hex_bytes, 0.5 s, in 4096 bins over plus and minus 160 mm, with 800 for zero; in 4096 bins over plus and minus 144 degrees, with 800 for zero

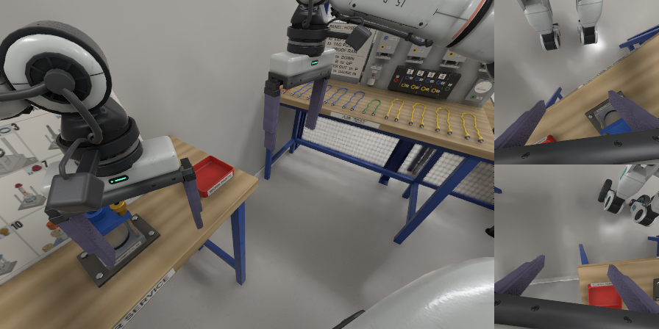R 102 242 400, 0 100 -1, -78 0 -63, 128. L -150 305 178, 0 100 0, -89 0 -45, 128. Base. Head -27 40. Camera 438, 0 64 77, 100 0 0

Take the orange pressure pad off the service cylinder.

8077FC7FE8008008000008007FA80280080080000085E8128B5800800
